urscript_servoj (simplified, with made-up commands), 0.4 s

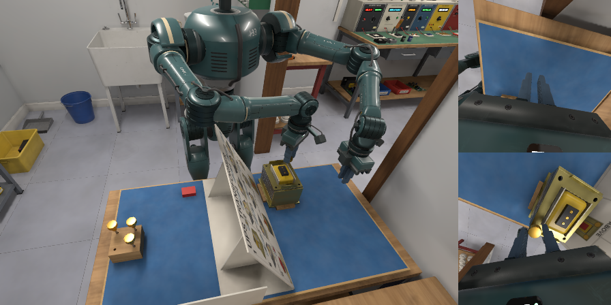R joints 81 -1 -94 83 -98 86 59, 406 91 134, 0 0 -100, 43 -91 0, 31. L joints 88 36 -106 77 -88 72 117, 541 226 104, 0 0 -100, 97 -23 0, 13. Torso joints 493. Base. Camera 869 -382 693, -67 34 -66, 42 91 4
right: servoj([1.4150, -0.0166, -1.6343, 1.4407, -1.7185, 1.4931, 1.0292])
right: rq_move(184)
left: servoj([1.5324, 0.6341, -1.8564, 1.3443, -1.5298, 1.2631, 2.0433])
left: rq_move(224)
set_torso([0.493])
set_base([0.000, 0.000, 0.0000])

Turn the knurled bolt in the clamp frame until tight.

right: servoj([1.4421, -0.0143, -1.6666, 1.4426, -1.6828, 1.4580, 0.0623])
